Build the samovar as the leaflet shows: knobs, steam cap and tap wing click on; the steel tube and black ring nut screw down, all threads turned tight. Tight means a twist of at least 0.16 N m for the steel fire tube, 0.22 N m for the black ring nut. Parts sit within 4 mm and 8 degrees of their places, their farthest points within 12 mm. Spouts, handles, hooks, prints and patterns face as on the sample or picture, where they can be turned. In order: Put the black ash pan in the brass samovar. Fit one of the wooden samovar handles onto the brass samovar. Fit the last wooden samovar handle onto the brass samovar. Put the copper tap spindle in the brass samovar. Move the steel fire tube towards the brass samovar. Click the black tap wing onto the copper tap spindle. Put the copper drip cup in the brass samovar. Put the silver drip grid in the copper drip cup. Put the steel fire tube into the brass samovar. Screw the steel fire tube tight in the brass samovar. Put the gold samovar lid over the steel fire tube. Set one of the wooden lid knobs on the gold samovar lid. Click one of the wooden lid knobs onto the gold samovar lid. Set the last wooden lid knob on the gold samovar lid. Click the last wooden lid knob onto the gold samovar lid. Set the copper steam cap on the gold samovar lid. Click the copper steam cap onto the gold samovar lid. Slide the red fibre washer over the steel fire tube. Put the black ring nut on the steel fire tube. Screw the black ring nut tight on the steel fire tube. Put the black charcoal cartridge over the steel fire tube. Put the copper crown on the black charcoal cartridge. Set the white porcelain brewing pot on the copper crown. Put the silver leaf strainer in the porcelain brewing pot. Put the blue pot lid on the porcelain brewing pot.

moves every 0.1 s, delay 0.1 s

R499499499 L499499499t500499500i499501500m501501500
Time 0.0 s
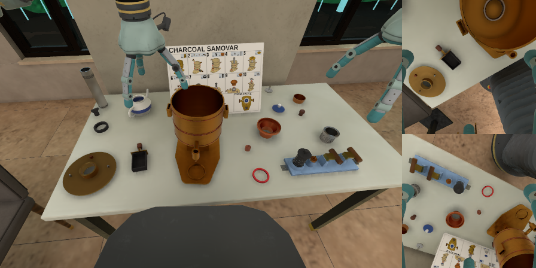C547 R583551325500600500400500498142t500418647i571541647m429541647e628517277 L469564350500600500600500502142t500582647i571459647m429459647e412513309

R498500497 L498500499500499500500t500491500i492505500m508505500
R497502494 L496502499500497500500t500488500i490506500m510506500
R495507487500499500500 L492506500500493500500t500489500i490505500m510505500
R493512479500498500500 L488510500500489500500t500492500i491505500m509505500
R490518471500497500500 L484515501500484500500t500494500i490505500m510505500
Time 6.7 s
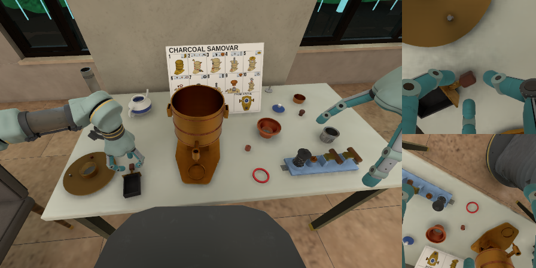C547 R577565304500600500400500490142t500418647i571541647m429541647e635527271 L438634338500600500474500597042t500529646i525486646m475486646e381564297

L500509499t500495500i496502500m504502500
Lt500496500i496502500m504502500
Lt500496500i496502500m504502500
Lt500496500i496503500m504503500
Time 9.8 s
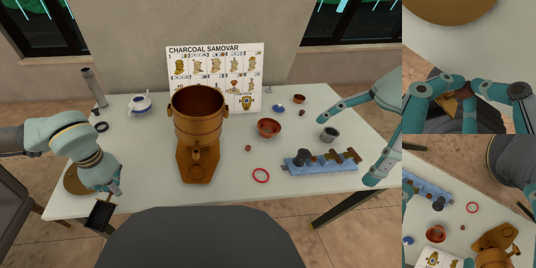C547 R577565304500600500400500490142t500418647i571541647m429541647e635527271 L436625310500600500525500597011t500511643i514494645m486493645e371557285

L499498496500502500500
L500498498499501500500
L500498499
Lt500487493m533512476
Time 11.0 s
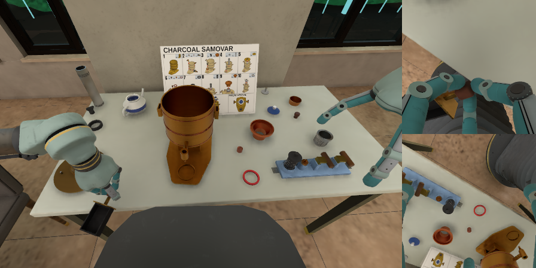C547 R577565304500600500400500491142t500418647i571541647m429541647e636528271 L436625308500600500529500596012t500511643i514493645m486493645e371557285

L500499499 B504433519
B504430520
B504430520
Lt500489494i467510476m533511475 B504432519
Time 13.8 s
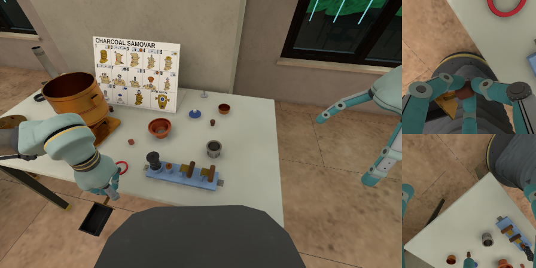C547 R576565304500600500400500490142t500418647i571541647m429541647e634527272 L435625308500600500529500596012t500511644i514493645m486493645e369557284

Lt500494497 B499488503
hold
hold
Lm535509474
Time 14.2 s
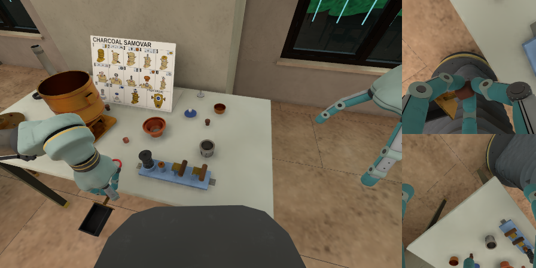C547 R576565304500600500400500490142t500418647i571541647m429541647e634527272 L435625308500600500529500596012t500512644i514493645m486493645e369557284

hold
Li466507476
hold
Lt500495498
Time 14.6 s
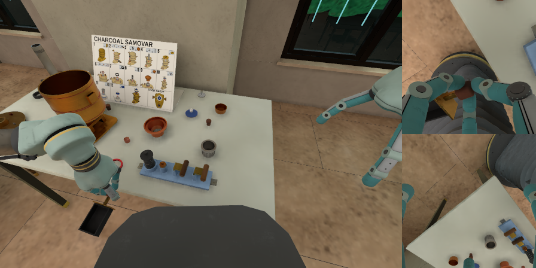C547 R577565304500600500400500490142t500418647i571541647m429541647e635527271 L436625308500600500529500596012t500512644i514493645m486493645e370557284

hold
hold
hold
hold
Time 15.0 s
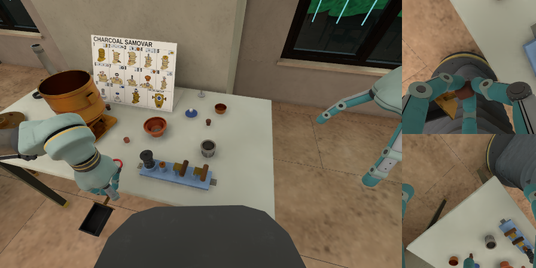C547 R577565304500600500400500491142t500418647i571541647m429541647e635527271 L436625308500600500529500596012t500512644i514493645m486493645e370557284

L500498502500502500500
L499498506500504500500
L498498513500508500500
L497498519500512500500
L497498525500517500500
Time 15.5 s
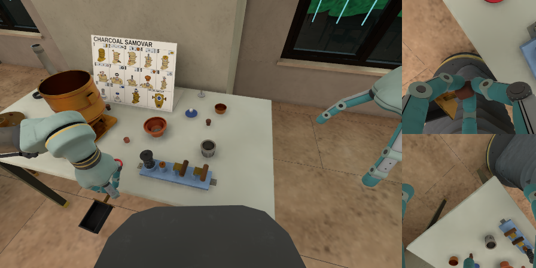C547 R577565304500600500400500490142t500418647i571541647m429541647e635527271 L435625309500600500532500595012t500512644i514493645m486493645e370556285

L497497530500520500500
L496497533500521500500
L496497533500521500500
L496497533501521500500
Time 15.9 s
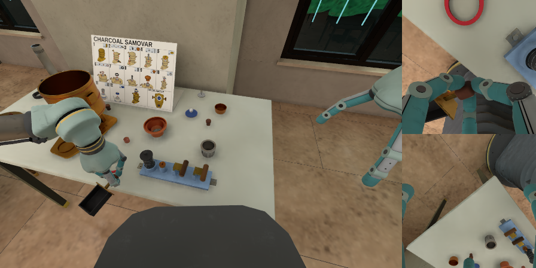C547 R577565304500600500400500490142t500418647i571541647m429541647e635527271 L434624321500600499554500584012t500512644i514493645m486493645e373554288

L496497533501521500500
L496498532501521500500
L496498532500521500500
L496497533500522500500
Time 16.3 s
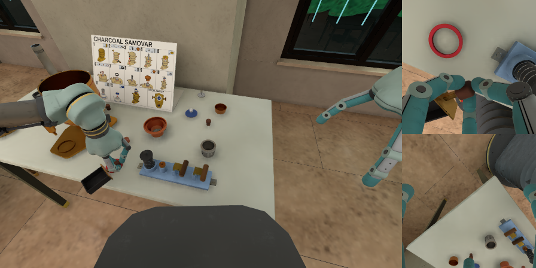C547 R577565304500600500400500490142t500418647i571541647m429541647e635527271 L432624333500600500574500567012t500512644i514493645m486493645e376552292

L496497533500522501500
L495497533501521501500
L496497533501521500500
L495497533501521500500
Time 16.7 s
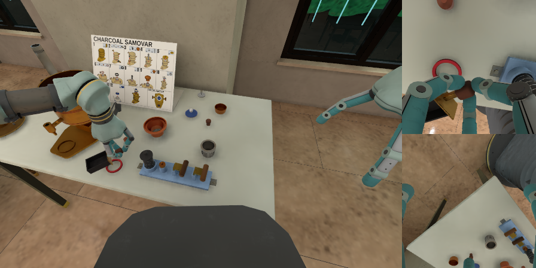C547 R577565304500600500400500490142t500418647i571541647m429541647e635527271 L431624345500600499590500545012t500512644i514493645m486493645e381550298

L495498532500522500500
L495498532500522501500
L495498532501521500500
L495499532501521500500i466508476
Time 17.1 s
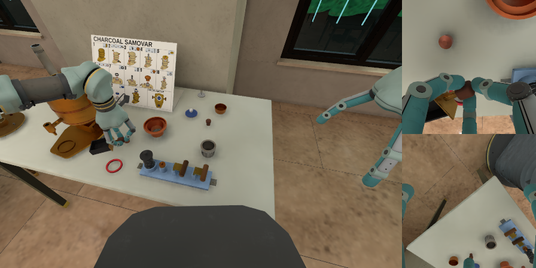C547 R577565304500600500400500490142t500418647i571541647m429541647e635527271 L429623358500600499598500519012t500512644i514493645m486493645e387549303

L494500531501520500500
L492501529500520501500
L491502526500518501500t500495498
L490504521500515500500
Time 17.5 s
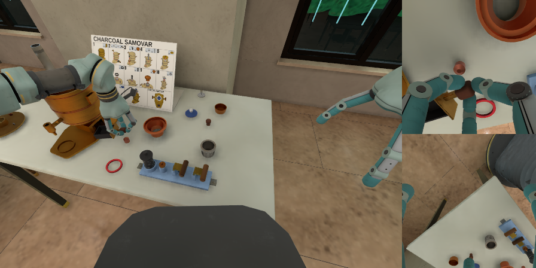C547 R577565304500600500400500490142t500418647i571541647m429541647e635527271 L427624369500600500600500493012t500512644i514493645m486493645e394549309

L490505515501511500500
L491505509501506500500
L493503505501503500500
hold
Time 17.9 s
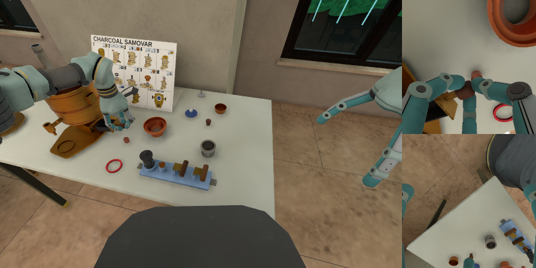C547 R577565304500600500400500490142t500418647i571541647m429541647e635527271 L424626376500600500598500479012t500512644i514493645m486493645e399551311

hold
hold
L498501499
L495504500500500501500
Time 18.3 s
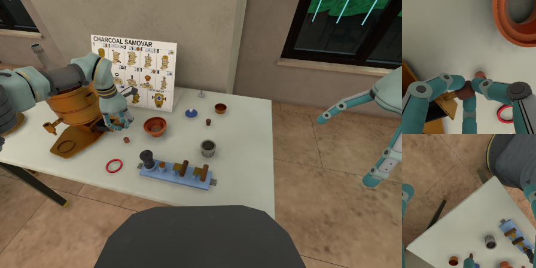C547 R577565304500600500400500490142t500418647i571541647m429541647e635527271 L423627377500600500597500477012t500512644i514493645m486493645e399552312

L492509502
L490511504
L489511504501500501500
L490509505
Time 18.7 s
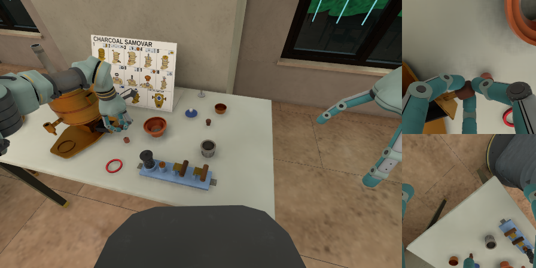C547 R577565304500600500400500490142t500418647i571541647m429541647e635527271 L420630378500600500597500477012t500512644i514493645m486493645e400554312

L492506505
L494502507500500501500
L495500507
L496500507501500502500
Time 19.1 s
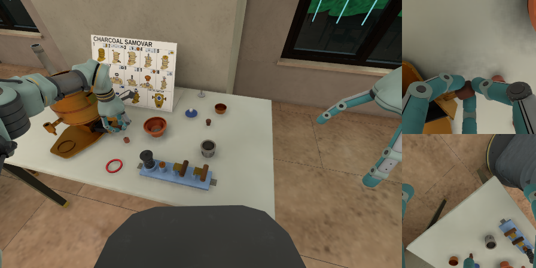C547 R577565304500600500400500490142t500418647i571541647m429541647e635527271 L417633381499600500597501477012t500512644i514493645m486493645e402556313

L495501505501501502500
L494502503501502503500
L494503500501503503500t500496498
L493504498501503504500
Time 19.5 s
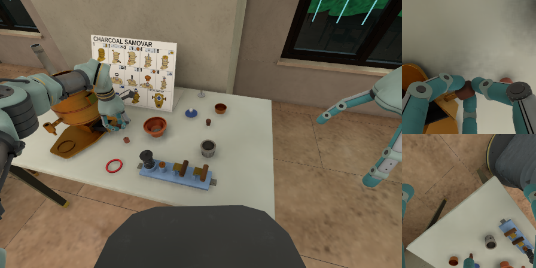C547 R577565304500600500400500490142t500418647i571541647m429541647e635527271 L415634383496600501597504476012t500512644i513493645m486493645e405557315

L494504497501503503500
L496503497501503502500
L498501497501502501500
hold
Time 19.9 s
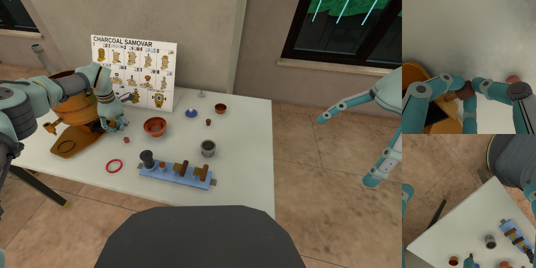C547 R577565304500600500400500490142t500418647i571541647m429541647e635527271 L413636382493600502596507472012t500512644i513493645m486494645e404558314

hold
hold
L498498499501500502500t500497499i470506481m531506479
L496498498502501505500t500499499i474505484m527505483
L492498497504503510500t500499500i477504487m525504486
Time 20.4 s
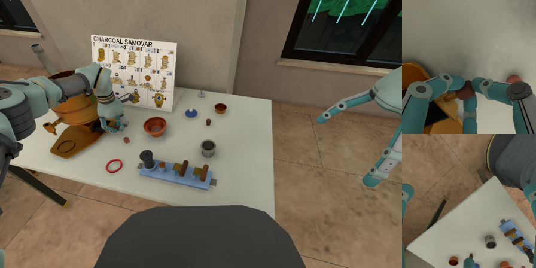C547 R577565304500600500400500490142t500418647i571541647m429541647e635527271 L413636382492600503596508472012t500512644i513493645m486494645e403557314

L489498495505505515500t500499500i479503489m523503488
L486498496506506518500t500500501i480503490m521503489
L485497497506505518500i481503491m520502490
L485499500506503517500i482503491m519502491
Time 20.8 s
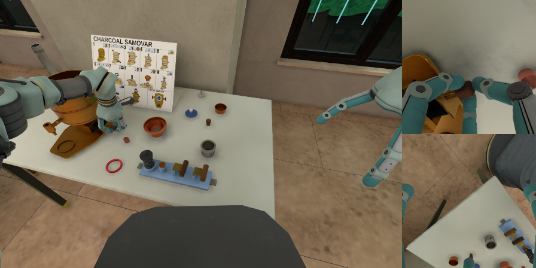C547 R577565304500600500400500490142t500418647i571541647m429541647e635527271 L409636382476597509591525468014t500513645i514493645m486493645e401555313

L485499502507502517500t500499499m518502491
L485500504506501516500i482502492
L486500504506500514500i483502492m517502492
L488500503504500511500
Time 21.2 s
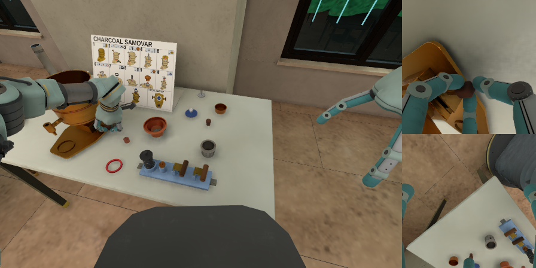C547 R577565304500600500400500490142t500418647i571541647m429541647e635527271 L404636382459590516584544468014t500514645i514493646m486493646e402553313

L492500502503500508500
L496499500502500505500t499500500
hold
hold
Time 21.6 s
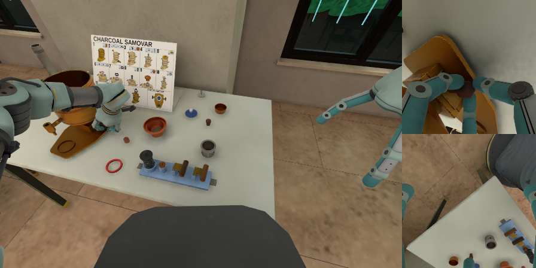C547 R577565304500600500400500490142t500418647i571541647m429541647e635527271 L399636384448583521577556470015t500515645i514493646m486493646e404554315

Lm516502492
hold
Li488503495m512503495
Lt500499500i496501499m504500499
Lt500501500i501499500m500499500
Lt500502500i502498500m499498500
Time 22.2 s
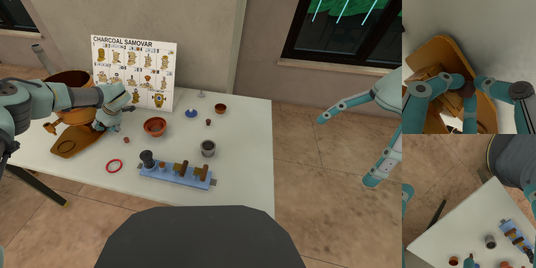C547 R577565304500600500400500490142t500418647i571541647m429541647e635527271 L399636384447582521577557470016t500516646i515493646m485493646e404554315

Lt500503500i502497500m498498500
Lt500504500i503497500m497497500
L500499499500500499500t500507500i505496500m494495500
Lt500507500
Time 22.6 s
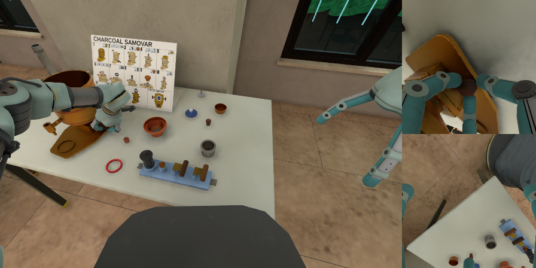C547 R577565304500600500400500490142t500418647i571541647m429541647e635527271 L399636384447582521577557471024t500520646i518490646m483491646e404554315

hold
L500499498i502498500
hold
L502497498t500500501
L504494497
